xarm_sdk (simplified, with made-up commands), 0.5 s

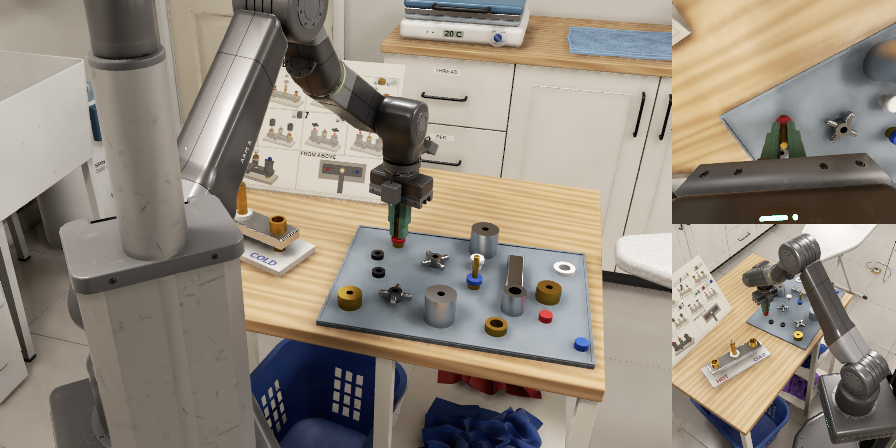R 335 -527 44, 0 0 -100, -88 -48 0, 9. Base. Camera -660 67 737, 78 -36 -51, -42 -91 0
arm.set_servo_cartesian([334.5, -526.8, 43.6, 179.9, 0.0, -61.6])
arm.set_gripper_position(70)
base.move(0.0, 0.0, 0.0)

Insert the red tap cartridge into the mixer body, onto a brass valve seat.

arm.set_servo_cartesian([348.4, -510.7, 72.9, 180.0, 0.0, -61.6])
arm.set_gripper_position(1)
base.move(-0.1, 0.2, 0.0)
